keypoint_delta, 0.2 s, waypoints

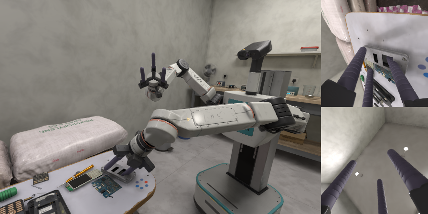R -32 -24 667, -1 -60 -80, 89 36 -28, 88. L -132 333 468, -61 75 26, 69 67 -29, 59. Camera 361, 1 23 97, 100 -6 0

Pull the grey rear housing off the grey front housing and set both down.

R500500500 L500485500491491503509508496
